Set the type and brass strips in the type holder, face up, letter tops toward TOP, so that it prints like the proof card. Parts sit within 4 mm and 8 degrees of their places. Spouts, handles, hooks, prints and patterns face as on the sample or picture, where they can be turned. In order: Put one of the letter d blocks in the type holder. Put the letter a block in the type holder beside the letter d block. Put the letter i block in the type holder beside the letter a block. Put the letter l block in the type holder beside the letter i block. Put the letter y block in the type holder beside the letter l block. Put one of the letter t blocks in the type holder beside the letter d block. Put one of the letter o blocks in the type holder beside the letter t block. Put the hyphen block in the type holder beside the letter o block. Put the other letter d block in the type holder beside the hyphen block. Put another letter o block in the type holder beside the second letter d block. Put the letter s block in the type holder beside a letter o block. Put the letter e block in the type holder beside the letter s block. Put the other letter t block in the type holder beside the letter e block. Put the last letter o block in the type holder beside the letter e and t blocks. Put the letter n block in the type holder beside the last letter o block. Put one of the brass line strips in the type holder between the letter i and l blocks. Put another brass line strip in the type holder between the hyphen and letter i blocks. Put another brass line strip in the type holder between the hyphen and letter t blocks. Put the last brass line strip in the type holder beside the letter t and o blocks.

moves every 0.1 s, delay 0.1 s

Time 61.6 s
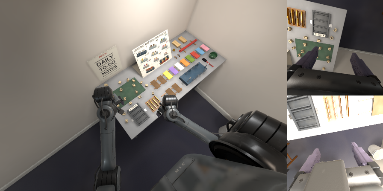C567 R535704299500600500578500563094e595651240 L455671295500600500422500437094e462646210 E461567

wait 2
Le493499500
Le489498501
Le489498501
hold
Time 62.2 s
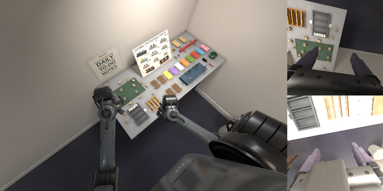C567 R535704299500600500578500563094e595651240 L455671295500600500422500437094e459646210 E461567

hold
hold
B500500499
B500500495
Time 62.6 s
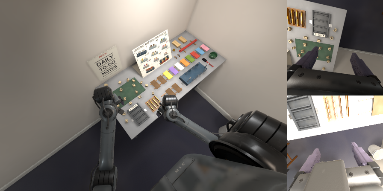C567 R535704299500600500578500563094e595651240 L455671295500600500422500437094e458646211 E461567

B500499488
B500498481
B500497473
B500497466
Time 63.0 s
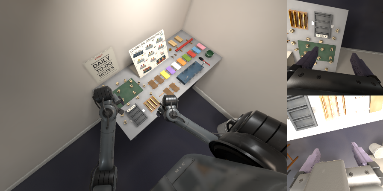C567 R535704299500600500578500563094e595651240 L455671295500600500422500437094e458646210 E461567

B500496459
B500496453
B501495447
B501494442
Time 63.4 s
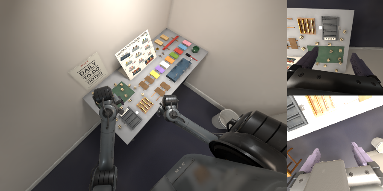C567 R535704299500600500578500563094e594651241 L455671295500600500422500437094e458646209 E461567

B501493437
B502493432
B503493428
B503493424
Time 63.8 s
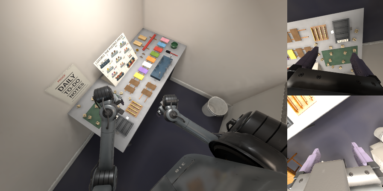C567 R535704299500600500578500563094e594651241 L455671295500600500422500437094e458646208 E461567

B503492422
B504492420
B504492419
B505492418
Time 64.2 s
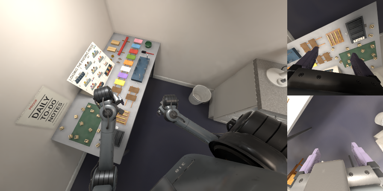C567 R535704299500600500578500563094e594651241 L455671295500600500422500437094e458646208 E461567

B505492418
B505493419
B505493420
B505493422
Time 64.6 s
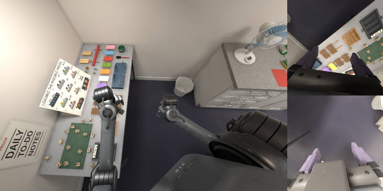C567 R535704299500600500578500563094e594651241 L455671295500600500422500437094e458646208 E461567

B505493426
B504493429
B504494433
B504495437
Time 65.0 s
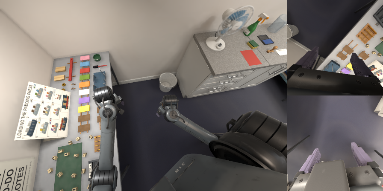C567 R535704299500600500578500563094e594651241 L455671295500600500422500437094e458646209 E461567

B504495442
B503495448
B503496454
B503496461
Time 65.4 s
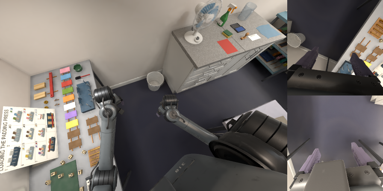C567 R535704299500600500578500563094e594651241 L455671295500600500422500437094e458646209 E461567

B502497468
B501498474
B501498481
B501499489
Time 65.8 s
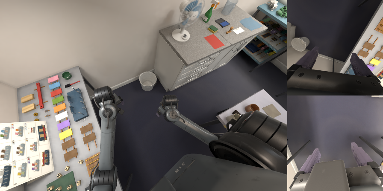C567 R535704299500600500578500563094e595651240 L455671295500600500422500437094e458646210 E461567

hold
hold
hold
hold
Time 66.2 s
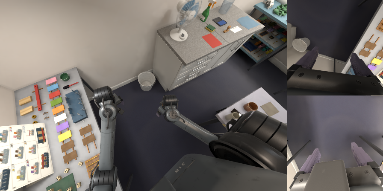C567 R535704299500600500578500563094e595651240 L455671295500600500422500437094e458646211 E461567

hold
hold
E507500
E524500
E550501
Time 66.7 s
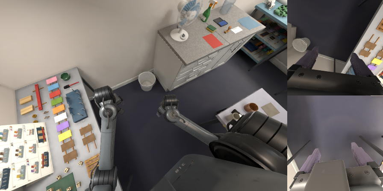C567 R536704299500600500579500561094e595651238 L456671296500600500421500439094e458646211 E462567

E579501
E607502
E631502
E649502
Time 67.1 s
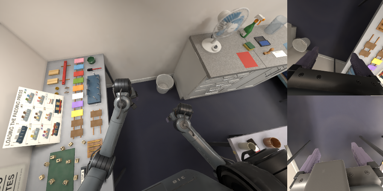C567 R557704282500600500595500530094e591650204 L480671307500600500405500470094e453646227 E482568

E661502
E666502
E664502
E655502
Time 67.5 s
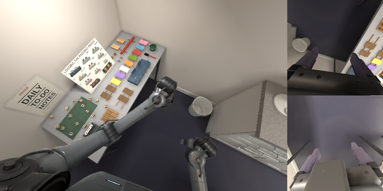C568 R574704232500600500592500461094e550650152 L533671301500600500408500539094e460646258 E523568

E639502
E618502
E591502
E561501
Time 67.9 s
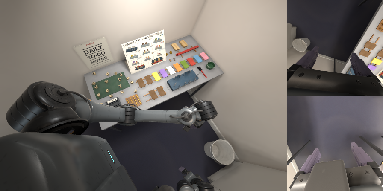C568 R561703190500600500554500416094e495650137 L565671270500600500446500584094e480645276 E557569

hold
hold
hold
hold
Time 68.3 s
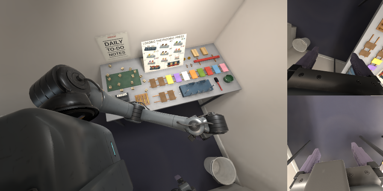C568 R553703181500600500541500409094e480650138 L570671260500600500459500591094e487645278 E566569

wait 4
L501502503500501499500
L502506509500503498500
L501511515500505497500
L500516520500506496500e485508497
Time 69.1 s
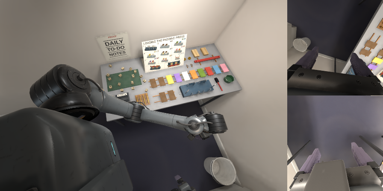C568 R553703181500600500541500409094e480650138 L571672261502600500462501592094e486646279 E566569

L496520525499506497500e480509494
L490524528498506498500e477510494
L484528533498507498500e473511494
L477534537499507497500e468511494
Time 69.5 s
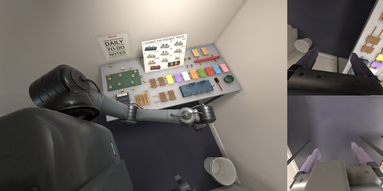C568 R553703181500600500541500409094e480650138 L569681272506600498470504595094e478650277 E566569

L470537540499507497500e464510493
L461540543500507498500e462509492
L452542545501508498500e459508492
L442543544502508498500e456506491
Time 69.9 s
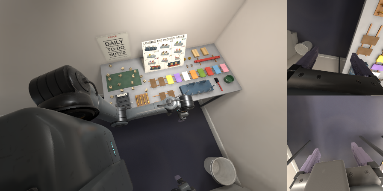C568 R553703181500600500541500409094e480650138 L556697290509599495481506598094e463654274 E566569

L432541543502508499500e455503490
L424537540502509500500e455500490
L419532536503510501500
L416526531503510502500
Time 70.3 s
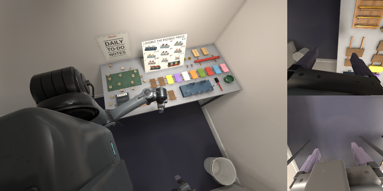C568 R553703181500600500541500409094e480650138 L527715309511599496495504600094e444655269 E566569

L414520525503510503500e459492491
L416514520502510503500e461491494
L420507517502509503500e465490494
L427503511501508504500e470489493
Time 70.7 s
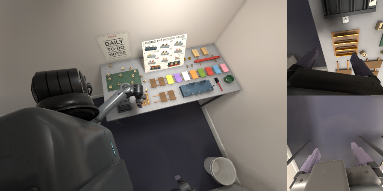C568 R553703181500600500540500409094e480650138 L489724321507600499510500599094e425652265 E566569

L437500507501507504500
L447497505500507503500
L458496503500505503500
L473497501500503502500
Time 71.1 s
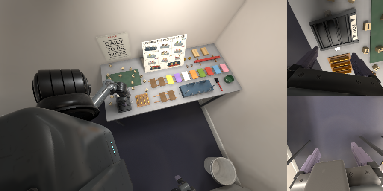C568 R553703181500600500541500409094e480650138 L460724325502600500522500598094e413647262 E566569

L486498500500502501500
L495499501
hold
hold
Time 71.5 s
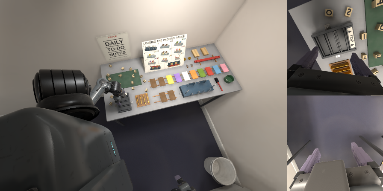C568 R553703181500600500540500409094e480650138 L452723325501600500525500597094e409646262 E566569

L500502500500500501460
L498506505500500501460
L496512512500500500460e498501510
L493520525
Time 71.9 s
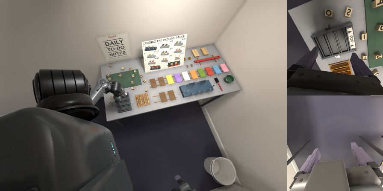C568 R553703181500600500540500409094e480650138 L452724326500600500525500597094e409646263 E566569

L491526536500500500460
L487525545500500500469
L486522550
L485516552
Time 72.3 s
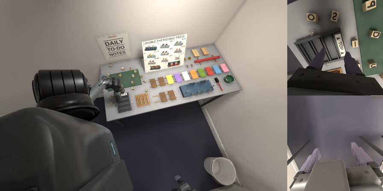C568 R553703181500600500540500409094e480650138 L448735340500600499525501597048e408647277 E566569

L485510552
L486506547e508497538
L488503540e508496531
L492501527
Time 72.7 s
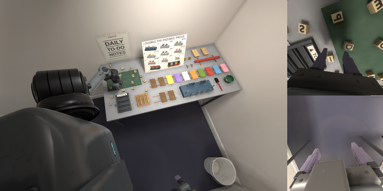C568 R553703181500600500540500409094e480650138 L442740363500600499525501597046e411646296 E566569

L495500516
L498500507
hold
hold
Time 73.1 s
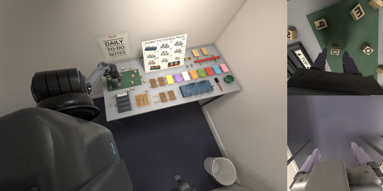C568 R553703181500600500540500409094e480650138 L439740371500600500525500597046e413645304 E566569

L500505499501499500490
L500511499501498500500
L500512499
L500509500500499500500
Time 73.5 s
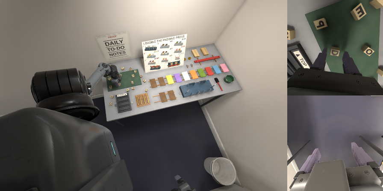C568 R553703181500600500540500409094e480650138 L439743371500600500524500597046e413645303 E566569

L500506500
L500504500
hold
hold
